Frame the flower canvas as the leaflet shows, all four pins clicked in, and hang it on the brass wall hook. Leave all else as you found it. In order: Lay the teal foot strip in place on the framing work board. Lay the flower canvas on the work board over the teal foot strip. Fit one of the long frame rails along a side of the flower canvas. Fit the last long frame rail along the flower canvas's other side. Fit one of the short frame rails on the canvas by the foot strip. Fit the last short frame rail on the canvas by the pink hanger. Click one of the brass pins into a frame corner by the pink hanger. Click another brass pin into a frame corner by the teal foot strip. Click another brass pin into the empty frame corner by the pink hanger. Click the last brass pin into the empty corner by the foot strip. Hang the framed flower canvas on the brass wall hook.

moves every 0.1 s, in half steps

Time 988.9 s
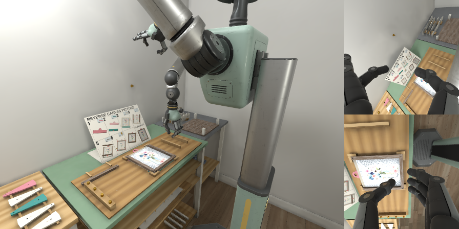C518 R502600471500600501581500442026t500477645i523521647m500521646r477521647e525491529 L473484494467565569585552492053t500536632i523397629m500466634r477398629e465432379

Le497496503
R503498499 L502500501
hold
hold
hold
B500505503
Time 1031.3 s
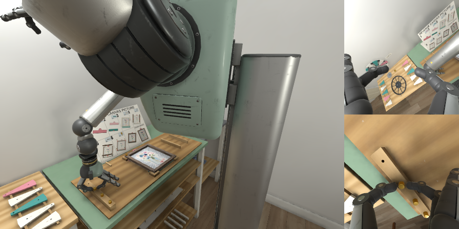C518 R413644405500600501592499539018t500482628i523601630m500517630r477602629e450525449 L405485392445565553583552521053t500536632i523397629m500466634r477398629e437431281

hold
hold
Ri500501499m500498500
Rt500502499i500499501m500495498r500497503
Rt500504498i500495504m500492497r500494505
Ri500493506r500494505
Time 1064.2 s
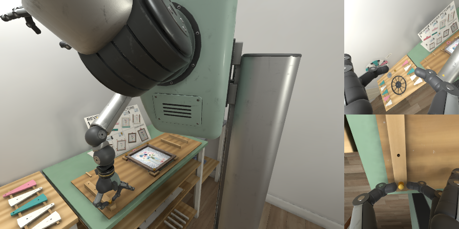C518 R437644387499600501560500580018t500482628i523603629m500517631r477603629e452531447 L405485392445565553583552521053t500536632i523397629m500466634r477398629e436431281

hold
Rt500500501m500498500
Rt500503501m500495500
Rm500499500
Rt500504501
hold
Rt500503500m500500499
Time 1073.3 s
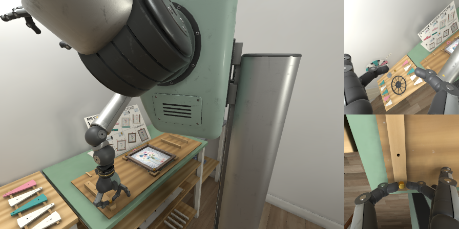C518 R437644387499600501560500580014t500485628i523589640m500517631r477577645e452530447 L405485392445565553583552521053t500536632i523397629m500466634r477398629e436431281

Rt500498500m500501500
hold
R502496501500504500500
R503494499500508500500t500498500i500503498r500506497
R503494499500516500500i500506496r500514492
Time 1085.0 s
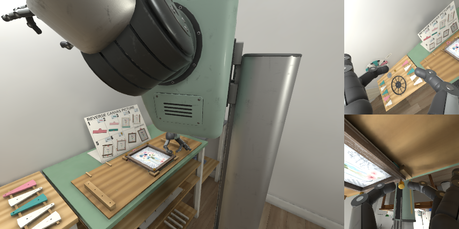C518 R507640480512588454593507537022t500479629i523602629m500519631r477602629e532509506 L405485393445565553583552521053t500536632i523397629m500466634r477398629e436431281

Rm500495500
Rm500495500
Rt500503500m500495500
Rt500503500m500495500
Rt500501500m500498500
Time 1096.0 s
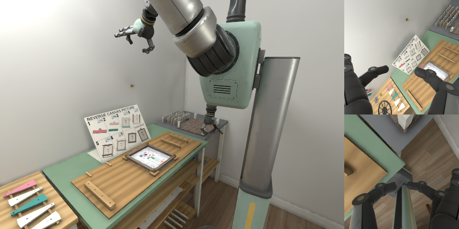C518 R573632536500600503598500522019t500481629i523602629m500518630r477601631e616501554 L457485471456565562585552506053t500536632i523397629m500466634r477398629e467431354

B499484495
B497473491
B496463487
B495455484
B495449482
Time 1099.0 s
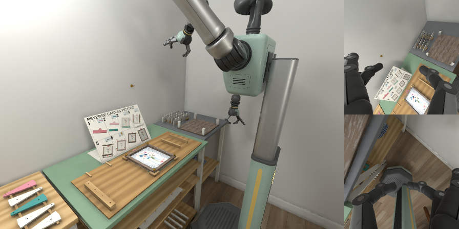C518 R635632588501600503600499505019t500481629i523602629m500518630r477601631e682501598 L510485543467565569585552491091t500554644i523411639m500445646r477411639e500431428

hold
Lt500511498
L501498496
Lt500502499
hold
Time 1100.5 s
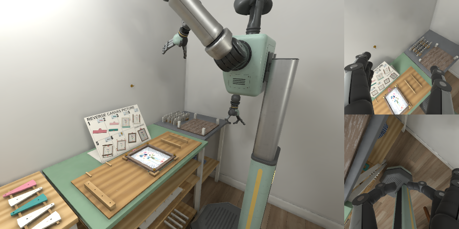C518 R635632588501600503600499505019t500481629i523602629m500518630r477601631e682501598 L504488546470568566595524519126t500576645i523425646m500426647r477426647e496435431

L471520508510466463500
L469524507511462461500e485518511
L467526508512458458500e485518511
L465528508513456456500e482524514
L460532508512452453500e479528515
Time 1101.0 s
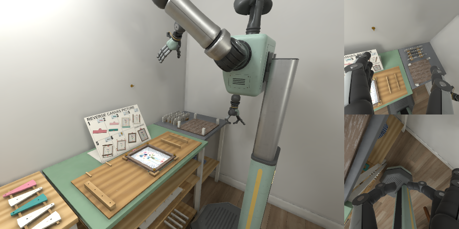C518 R635632588501600503600499505019t500481629i523602629m500518630r477601631e682501598 L495496549473573563583484554126t500576645i523425646m500426647r477426647e491441434

L458538507512448453500e478530517
L457542507513444451500e478532517
L455546504512442449500e479534515
L452550503512438447500e480536514
L449556499512434449500e479538515
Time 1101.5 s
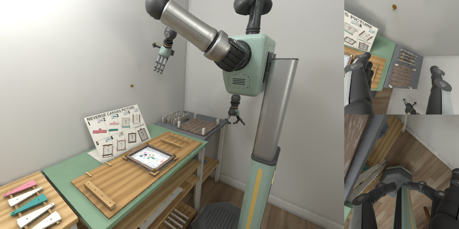C518 R635632588501600503600499505019t500481629i523602629m500518630r477601631e682501598 L483508552477578558528449581126t500576645i523425646m500426647r477426647e486450437

L450560496510432448500e479538515
L449564493510430448500e480540514
L448570490510428448500e480544512
L447574488507426449500e482546514
L450576485506424451500e484544513
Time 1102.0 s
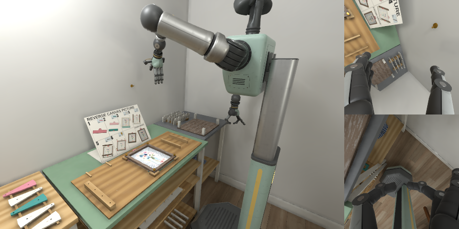C518 R635632588501600503600499505019t500481629i523602629m500518630r477601631e682501598 L468527551481585550448448568126t500576645i523425646m500426647r477426647e480461440

L452578481506422453500e485544511
L454582475505420455500e485548511
L455586472505420455500e486548508
L456588465504420457500e488546508
L457590462501418460500e489550506
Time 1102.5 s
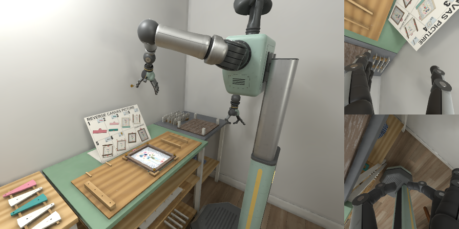C518 R635632588501600503600499505019t500481629i523602629m500518630r477601631e682501598 L455551545486590541402482506126t500576645i523425646m500426647r477426647e476473442

L462590459499420463500e491550507
L466592456499418465500e493550508
L467590453498418467500e494546504
L471588448499422470500e496544505
L474586445498424473500e496544499
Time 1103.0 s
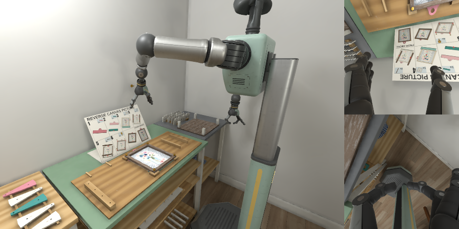C518 R635632588501600503600499505019t500481629i523602629m500518630r477601631e682501598 L446576533490595530425512435126t500576645i523425646m500426647r477426647e474486443

L477584444495424474500e497546503
L481580445496426477500e497544503
L484580442495428481500e499542502
L485576438494430483500e501540498
L489570440493434484500e502538501
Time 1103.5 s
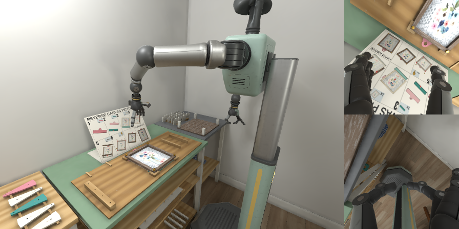C518 R635632588501600503600499505019t500481629i523602629m500518630r477601631e682501598 L440599518493598519488518402126t500576645i523425646m500426647r477426647e474498442

L491568441492438486500e504536501
L493564441492440488500e506532502
L496558445493444491500e505530498
L498552445492448493500e504528500
L499548448494454493500e503528499
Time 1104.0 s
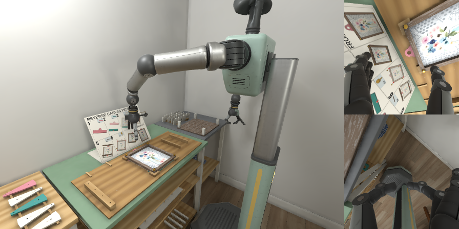C518 R635632588501600503600499505019t500481629i523602629m500518630r477601631e682501598 L438616502497600509543509410126t500576645i523425646m500426647r477426647e475507441

L499542452493458495500e504526500
L500538455493462497500e504526500
L502532462494466498500e504520500
L501528464494470498500e506516502
L502522468496476499500e502514501
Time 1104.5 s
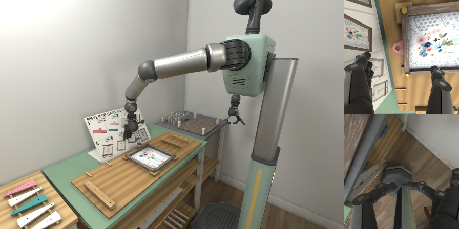C518 R635632588501600503600499505019t500481629i523602629m500518630r477601631e682501598 L438627491498600502571503430126t500576645i523425646m500426647r477426647e476512440

L503520475496480499500e504512501
L503514482498484499500
L501508486498490499500
L502504490500494500500
L501500496500498500500
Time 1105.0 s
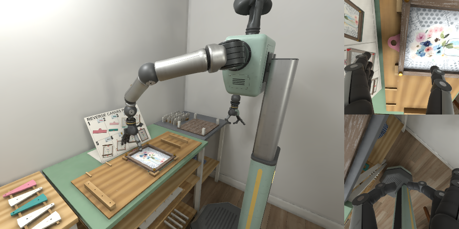C518 R635632588501600503600499505019t500481629i523602629m500518630r477601631e682501598 L438630487499600500580501440126t500576645i523425646m500426647r477426647e476514439

hold
hold
hold
L501518498t500496500i500504500m500503500r500503500
L502538501t500492500i500508500m500507500r500507500
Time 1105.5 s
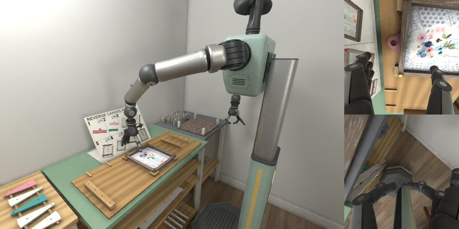C518 R635632588501600503600499505019t500481629i523602629m500518630r477601631e682501598 L438633487499600499580500440126t500574645i523428647m500428647r477428647e476516440

L502544501t500490500i500510500m500510500r500510500
L502538501t500489500i500510500m500510500r500510500
L501530498t500491500i500510500m500510500r500510500
L503522499502502501500t500492500i500511500m500510500r500510500
L501512496t500494500i500511500m500510500r500510500
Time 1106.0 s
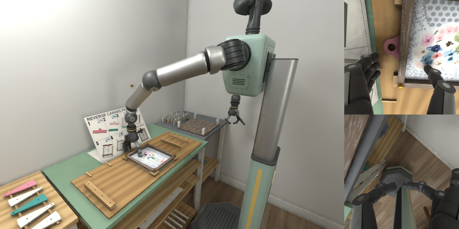C518 R635632588501600503600499505019t500481629i523602629m500518630r477601631e682501598 L438642487499600500580501439098t500560645i523444647m500444647r477444647e479523445

Lt500494500i500511500m500510500r500510500
Lt500493500i500511500m500511500r500510500
Lt500499500i500505500m500504500r500504500
Lt500498500i500505500m500504500r500504500
Lt500497500i500505500m500504500r500504500
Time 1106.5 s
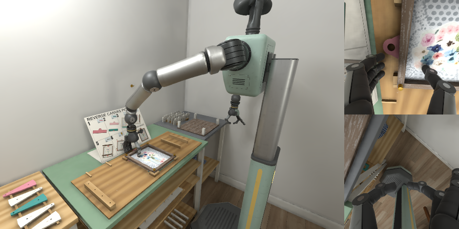C518 R635632588501600503600499505019t500481629i523602629m500518630r477601631e682501598 L438642487499600500579501439084t500556646i523456647m500454647r477454647e479523445

Lt500494500
Lt500493500i500505500m500504500r500504500
Lt500493500i500505500m500504500r500504500
Lt500494500i500505500m500505500r500505500
Lt500495500i500505500m500505500r500505500
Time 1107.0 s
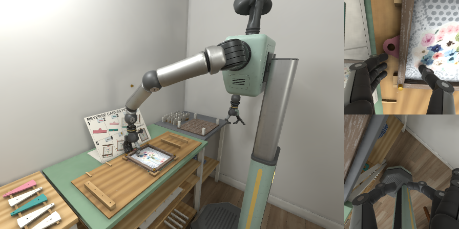C518 R635632588501600503600499505019t500481629i523602629m500518630r477601631e682501598 L438642487499600500580501439069t500547646i523463647m500460647r477460647e479523445

Lt500496500i500505500m500505500r500505500
Lt500496500i500505500m500505500r500505500
Lt500496500i500505500m500505500r500505500
Lt500496500i500505500m500506500r500505500
Lt500496500i500505500m500506500r500506500
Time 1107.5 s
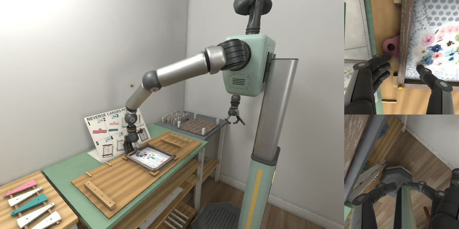C518 R635632588501600503600499505019t500481629i523602629m500518630r477601631e682501598 L438642487499600500580501439057t500543645i523470647m500468647r477467647e479523445

Lt500495500i500505500m500506500r500506500
Li500506500m500506500r500506500
Lt500495499i500506499m500506499r500506499
Lt500495500i500506500m500506500r500506500
Lt500495500i500505500m500506500r500506500
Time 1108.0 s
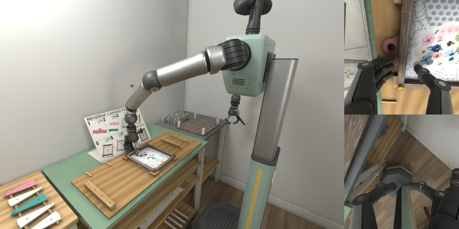C518 R635632588501600503600499505019t500481629i523602629m500518630r477601631e682501598 L438642487499600500580501439043t500537645i523478647m500476647r477475647e479523445

Lt500495500i500505500m500505500r500505500
Lt500495500i500505500m500506500r500506500
Lt500494500i500505500m500506500r500506500
Lt500494500i500505500m500506500r500506500
Lt500494500i500505500m500506500r500506500
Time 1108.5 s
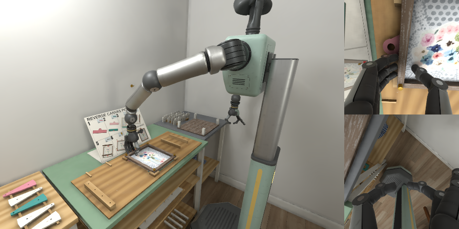C518 R635632588501600503600499505019t500481629i523602629m500518630r477601631e682501598 L438642487499600500580501439028t500531645i523485647m500484647r477484647e479523445

Lt500494500i500505500m500506500r500506500
Lt500494500i500501500m500506500r500506500
Lt500494499m500501499r500506499
Lt500494499r500501499
L503500497t500494500i500499500m500499499
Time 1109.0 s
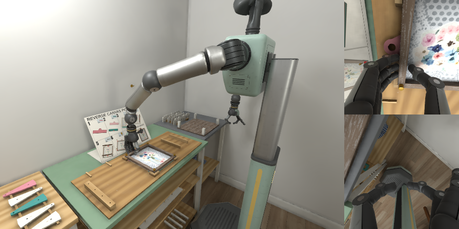C518 R635632588501600503600499505019t500481629i523602629m500518630r477601631e682501598 L438642487499600500579501439019t500523645i523486647m500487647r477488647e479523445

Lt500495500
Lt500495500
Lt500495500
Lt500495500
Lt500499500i500502500
Lt500488495i500508497m500508497r500508497
Lt500477488i500514494m500514494r500515494
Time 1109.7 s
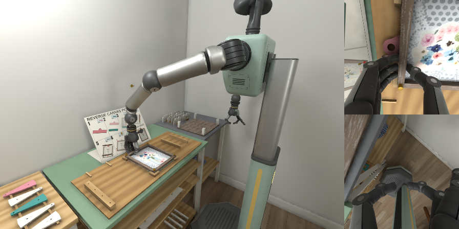C518 R635632588501600503600499505019t500481629i523602629m500518630r477601631e682501598 L438642487499600500579501439014t500518645i523486647m500486647r477487647e479523445

Lt500469482i500518492m500518492r500519492
hold
Lm500517493r500518492
hold
Lt500471484
hold
L501496498
L503484497503500503500
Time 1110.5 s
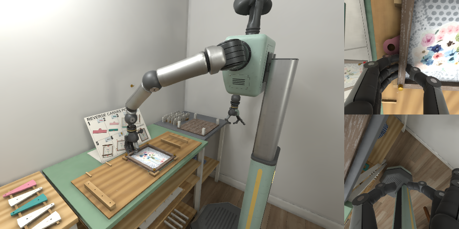C518 R635632588501600503600499505019t500481629i523602629m500518630r477601631e682501598 L438642487499600500579501439011t500516644i523487646m500488646r477488646e479523444

L505470493507500509500
L508456490513500516500e484460425
L511446489516500519500
L513442488517500522500
L516442487515500521500
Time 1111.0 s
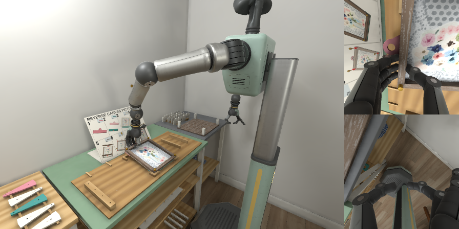C518 R635632588501600503600499505019t500481629i523602629m500518630r477601631e682501598 L440629486481597513577523441011t500516644i523487646m500488646r477488646e476513424

L518444486516500519500
L521444485518500520500
L524446482517500522500
L527448480517500522500
L528450479519500523500
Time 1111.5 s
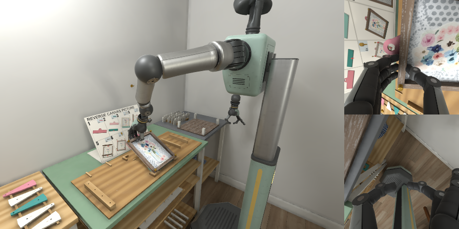C518 R635632588501600503600499505019t500481629i523602629m500518630r477601631e682501598 L445614482462588529570548447011t500516644i523488646m500488646r477488646e481507401

L531450476519500523500
L534452475518500524500
L534456475518500524500
L536458473519502523500
L537462472519502523500
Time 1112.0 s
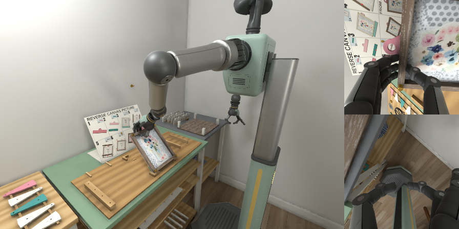C518 R635632588501600503600499505019t500481629i523602629m500518630r477601631e682501598 L453601476444571543556571457011t500516644i523488646m500488646r477488646e492505381

L539464472518500524500
L541466471520500525500
L542468469520500525500
L543470467518500524500
L543470467518502524500
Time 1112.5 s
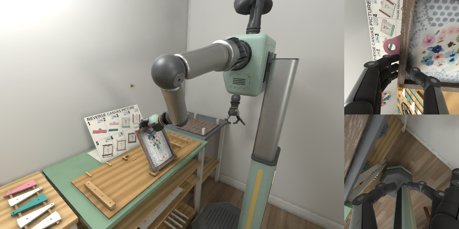C518 R635632588501600503600499505019t500481629i523602629m500518630r477601631e682501598 L464592468430548553539587471011t500516644i523488646m500488646r477488646e498508374

L543468472520502527500e507540503
L540458492520500527500e507552509
L535446516520500525500e506558517
L528434539518500524500e507560520
L524428554519500523500i500514494r500520491e511560517
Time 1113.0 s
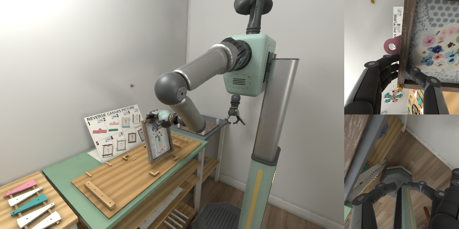C518 R635632588501600503600499505019t500481629i523602629m500518630r477601631e682501598 L473577471422521559516598486011t500516644i523488646m500488646r477488647e500520376

L520426559516500519500e516558515
L515424560513500516500e518552514
L512424558510500513500e518548514
L509424559509500510500e519550516
L506424560508500507500e521554519
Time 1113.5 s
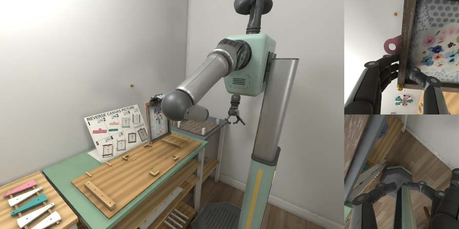C518 R635632588501600503600499505019t500481629i523602629m500518630r477601631e681501598 L476557488420506560504600496011t500516644i523488646m500488646r477488646e505535380

L502424561508500507500e522558526
L492426564506500507500e524562533
L481432566504502506500e523562541
L467438567e507550552
L459444566
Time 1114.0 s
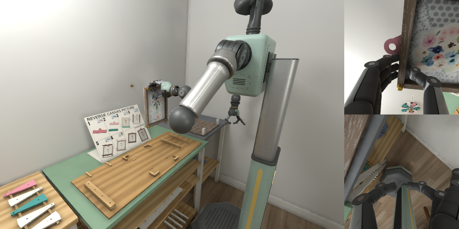C518 R635632588501600503600499505019t500481629i523602629m500518630r477601631e682501598 L471539506420500560500600499011t500516644i523488646m500488646r477488647e510551391

L455444566502500501500
L454446568
L457448567
L457446567
L457448565e459482566
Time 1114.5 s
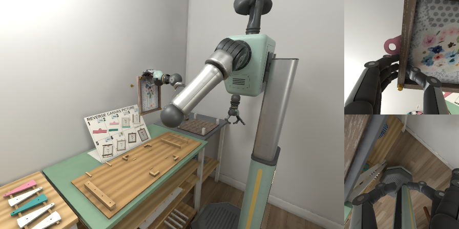C518 R635632588501600503600499505019t500481629i523602629m500518630r477601631e682501598 L458525526420500560500600499011t500516644i523488646m500488646r477488647e502554411

L457448565e459476561
L452452567
L448464568
L443476568
L439486568
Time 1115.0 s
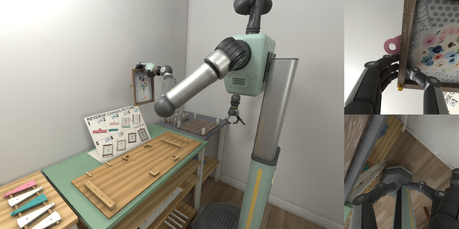C518 R635632588501600503600499505019t500481629i523602629m500518630r477601631e682501598 L443516545420500560500600499011t500516644i523488646m500488646r477488647e494549429

L437494568e487486555
L435496567e488484558
L435500567e493486562
L437506563e499486564
L446528556e504492555
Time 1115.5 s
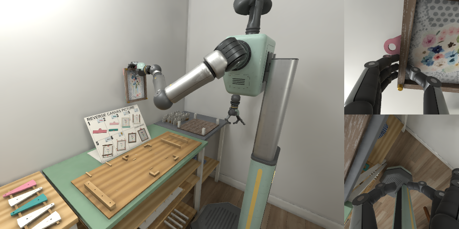C518 R635632588501600503600499505019t500481629i523602629m500518630r477601631e682501598 L425516564420500560500600500011t500516644i523488646m500488646r477488647e491545445

L457556543e509500542
L477580521
L491592505
L500596496
L502596494
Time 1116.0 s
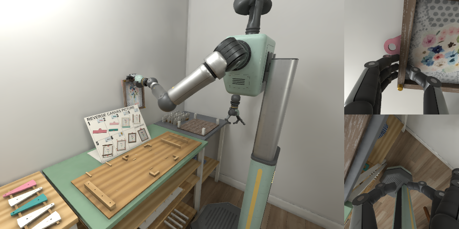C518 R635632588501600503600499505019t500481629i523602629m500518630r477601631e682501598 L421540570420500560500600500011t500516644i523488646m500488646r477488647e496549451

L502592494e521520506
L501584496e518516509
L501568498
L501550496
L500522494
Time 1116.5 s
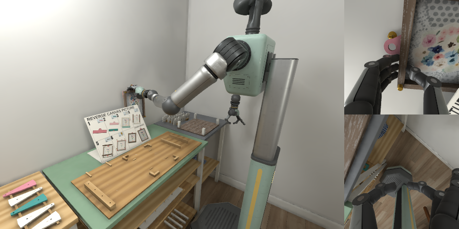C518 R635632588501600503600499505019t500481629i523602629m500518630r477601631e682501598 L420559569420500560500600499011t500516644i523488646m500488646r477488647e501554453

hold
hold
hold
hold
hold
L499494497502500501500
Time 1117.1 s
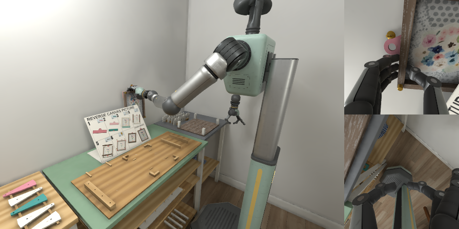C518 R635632588501600503600499505019t500481629i523602629m500518630r477601631e682501598 L420559569420500560500600500011t500516644i523488646m500488646r477488647e501555453

hold
L501496496
hold
hold
hold
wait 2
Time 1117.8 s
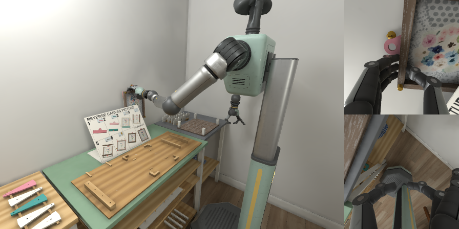C518 R635632588501600503600499505019t500481629i523602629m500518630r477601631e682501598 L420559569420500560499600500011t500516644i523488646m500488646r477488647e501555453

L508490507
L514484518
L513484522
L504488517
L501492509
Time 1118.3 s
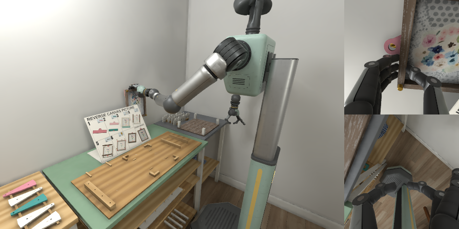C518 R635632588501600503600499505019t500481629i523602629m500518630r477601631e682501598 L422556575420500560499600500011t500516644i523488646m500488646r477488647e502554457

hold
hold
Lr500520490
hold
hold
hold
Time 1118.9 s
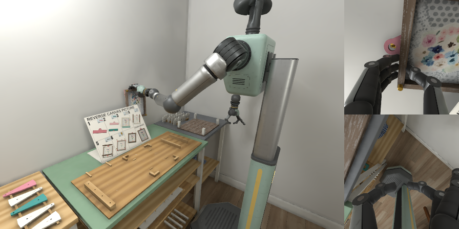C518 R635632588501600503600499505019t500481629i523602629m500518630r477601631e682501598 L422557575420500560499600500011t500516644i523488646m500488646r477488646e502554457

L501498496
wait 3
L499498497
L496498500
L493496502
L493496502
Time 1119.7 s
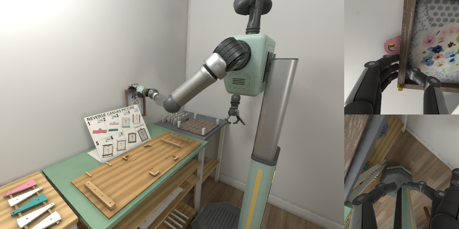C518 R635632588501600503600499505019t500481629i523602629m500518630r477601631e682501598 L421557575420500560499600500011t500516644i523488646m500488646r477488646e502553459

L495496502
L495496502
L495496502
L493496502
L493496502
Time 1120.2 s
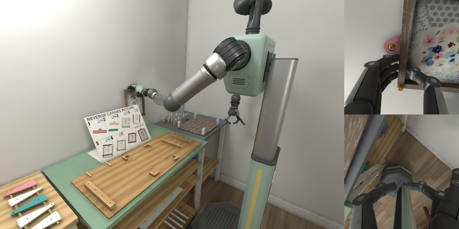C518 R635632588501600503600499505019t500481629i523602629m500518630r477601631e682501598 L419557577420499560499600500011t500516644i523488646m500488646r477488646e502552461

L493496502
L495500502
L496502500
L498504499
L499504497
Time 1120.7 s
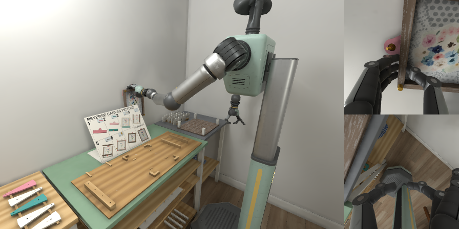C518 R635632588501600503600499505019t500481629i523602629m500518630r477601631e682501598 L418558578420500560499600500011t500516644i523488646m500488646r477488646e502551463

L501506496
L501506496
L500504496
hold
L501496496
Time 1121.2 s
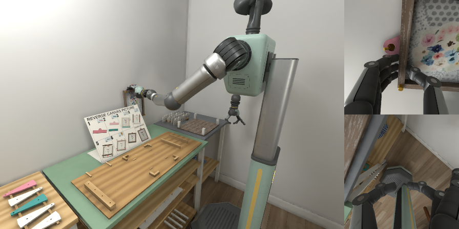C518 R635632588501600503600499505019t500481629i523602629m500518630r477601631e682501598 L418559578420499561499600500011t500516644i523488646m500488646r477488646e503551464

hold
L500498496
hold
hold
hold
